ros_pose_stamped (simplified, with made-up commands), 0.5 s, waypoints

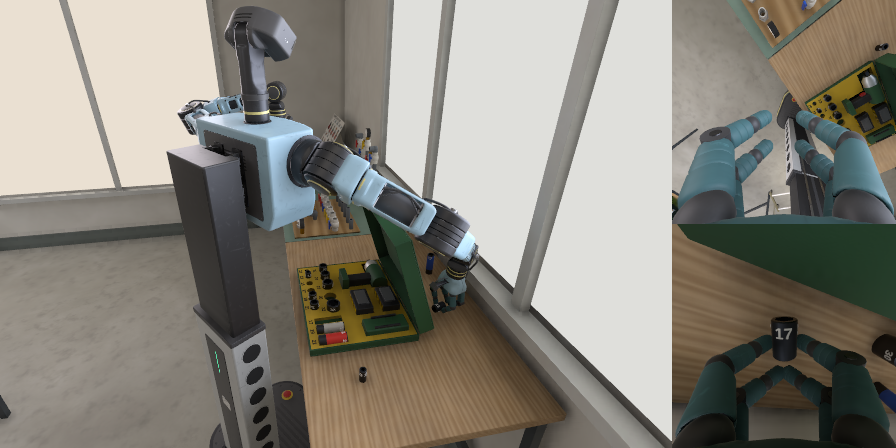R 453 -362 48, 5 17 -98, 26 95 17, 20, tips 18 -17 131, 19 19 131, -19 5 127, -19 -6 127. L 331 300 437, 0 0 -100, 34 -94 0, 24, tips 19 20 131, 19 -20 131, -19 -20 131, -19 20 131. Base. Camera -451 -783 812, 63 64 -45, 71 -70 -1
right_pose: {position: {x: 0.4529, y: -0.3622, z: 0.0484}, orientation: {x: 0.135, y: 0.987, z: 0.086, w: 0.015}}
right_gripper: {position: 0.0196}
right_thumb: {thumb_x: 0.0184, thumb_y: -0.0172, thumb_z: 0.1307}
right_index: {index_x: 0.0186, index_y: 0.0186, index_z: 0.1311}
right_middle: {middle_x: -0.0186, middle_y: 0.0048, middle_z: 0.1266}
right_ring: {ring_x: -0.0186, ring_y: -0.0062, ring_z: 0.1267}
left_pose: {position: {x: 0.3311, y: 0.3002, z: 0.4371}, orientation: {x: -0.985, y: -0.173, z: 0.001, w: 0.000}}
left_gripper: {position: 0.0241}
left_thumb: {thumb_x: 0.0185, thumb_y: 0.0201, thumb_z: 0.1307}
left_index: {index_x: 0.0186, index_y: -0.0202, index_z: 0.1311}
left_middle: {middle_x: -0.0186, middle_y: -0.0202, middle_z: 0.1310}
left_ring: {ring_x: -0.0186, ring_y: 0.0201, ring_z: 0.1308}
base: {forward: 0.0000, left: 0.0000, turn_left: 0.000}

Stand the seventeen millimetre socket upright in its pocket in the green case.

right_pose: {position: {x: 0.3241, y: -0.4761, z: 0.1255}, orientation: {x: -0.049, y: 0.997, z: 0.052, w: -0.008}}
right_gripper: {position: 0.0046}
right_thumb: {thumb_x: 0.0184, thumb_y: 0.0003, thumb_z: 0.1240}
right_index: {index_x: 0.0186, index_y: -0.0095, index_z: 0.1179}
right_middle: {middle_x: -0.0186, middle_y: -0.0069, middle_z: 0.1191}
right_ring: {ring_x: -0.0186, ring_y: 0.0066, ring_z: 0.1200}
left_pose: {position: {x: 0.3306, y: 0.2996, z: 0.4375}, orientation: {x: -0.985, y: -0.173, z: 0.000, w: 0.000}}
left_index: {index_x: 0.0186, index_y: -0.0207, index_z: 0.1308}
left_middle: {middle_x: -0.0186, middle_y: -0.0206, middle_z: 0.1308}
left_ring: {ring_x: -0.0186, ring_y: 0.0209, ring_z: 0.1303}
